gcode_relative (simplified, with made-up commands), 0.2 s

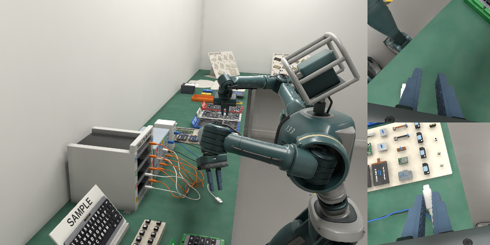R 393 -471 1045, 0 -51 -86, -100 -2 1, 11. L 360 60 904, -27 44 -86, 85 52 0, 22. Base. Camera 249 1227 1544, 19 -93 -31, -98 -22 4

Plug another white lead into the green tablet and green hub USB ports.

T1 G91 G1 X0.0 Y0.0 Z0.0 A0.0 B0.0 C0.0 S0.0
T2 G91 G1 X-1.5 Y-35.5 Z-14.5 A-0.3 B-0.4 C5.8 S21.7
